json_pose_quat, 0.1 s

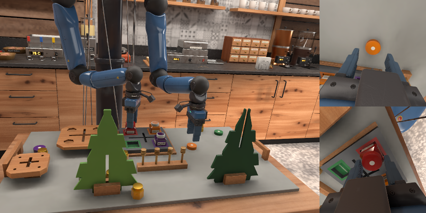R 339 87 87, 0 0 -100, -93 38 0, 51. L 463 340 78, 0 0 -100, 100 0 0, 62. Base. Camera 1350 -46 541, -91 23 -34, 22 97 8
{"right": {"position": [0.339, 0.087, 0.087], "rotation": [0.000, 0.558, -0.830, 0.002], "gripper": 0.051}, "left": {"position": [0.463, 0.340, 0.078], "rotation": [0.000, 0.707, 0.707, 0.003], "gripper": 0.062}, "base": [0.000, 0.000, 0.000]}

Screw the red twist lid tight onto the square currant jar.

{"right": {"position": [0.338, 0.087, 0.086], "rotation": [0.000, 0.658, -0.753, 0.002]}}
